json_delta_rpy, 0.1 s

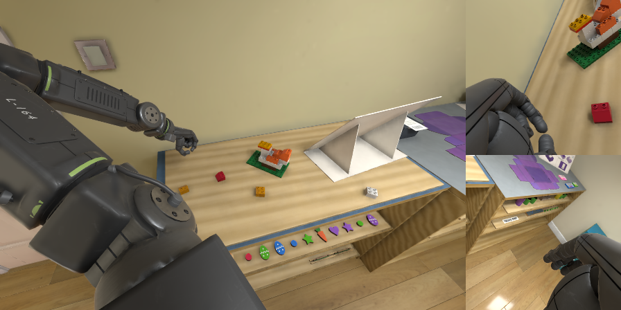R 503 -349 337, 0 0 -100, 100 0 0, 81, tips 13 -10 103, 18 89 104, 3 90 105, -11 90 102, -24 88 86. L 250 536 157, 5 -13 -99, -93 -37 0, 0, tips 14 -31 90, 15 -48 92, 6 -36 62, -8 -34 55, -18 -33 50. Base. Head 55 42. Camera 99 69 570, 43 61 -67, 82 -58 0

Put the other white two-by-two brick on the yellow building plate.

{"left": {"grip": 0.03, "thumb": {"thumb_x": 0.0, "thumb_y": 3.8, "thumb_z": 4.0}, "index": {"index_x": -0.9, "index_y": -3.2, "index_z": 4.5}, "middle": {"middle_x": 0.8, "middle_y": 0.2, "middle_z": 2.6}}}
